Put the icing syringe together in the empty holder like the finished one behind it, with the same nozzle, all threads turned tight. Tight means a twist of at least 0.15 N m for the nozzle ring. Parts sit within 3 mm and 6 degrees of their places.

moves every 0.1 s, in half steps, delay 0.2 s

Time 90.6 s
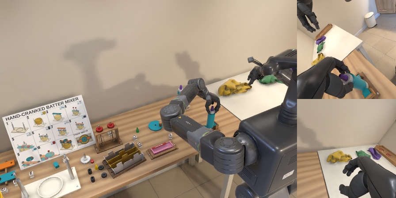C535 R642692559473595517535493593030t515524624i523569625m506569626r490540566l479539560e709690502 L585724534500600500405500469024t518468624i523430626m506428625r490457556l478458551e521675462

hold
L498498496
hold
Lt497480492i499514496
Lt497490497i500506499m500503499
Lt500501500i500499500m500499500
hold
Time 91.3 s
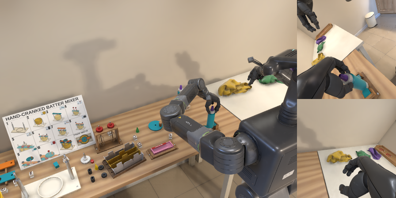C535 R643692559473595517535493593030t515524624i523569625m506569626r490540566l479539560e709690502 L585724534500600500405500468025t518469624i524430626m506428625r490457556l478458551e521675462

Lt500501500i500498500m500498500
Lt500502500i500498500m500498500
Lt500503500i500496500m500496500
Lt498511500i500495500m500493500r500502504l501502502
Lt498511500m500495500r500501503l501503503
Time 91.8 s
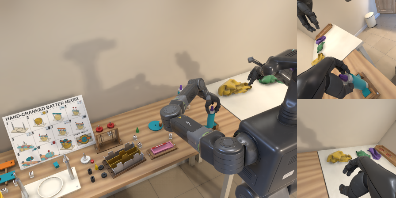C535 R642692559473595517535493593030t515524624i523569625m506569626r490540566l479539560e709690502 L585724534500600500405500468029t518471624i524427626m506426625r490457556l478458551e521675462

Lt498508500m500499500r500502507l501502506
Lm500503500r500500504l500501505
Li500500499r500500504
L498496496t499501500r500500502l500500502
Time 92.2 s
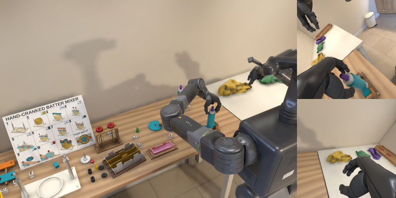C535 R643692559473595517535493593030t515524624i523569625m506569626r490540566l479539560e709690502 L585724534500600500405500469045t516482624i524423626m506420625r490459560l479461555e522675462

L498484496r500500502
L499470498l500500501
L499450498r500501501
L500434496r500501501
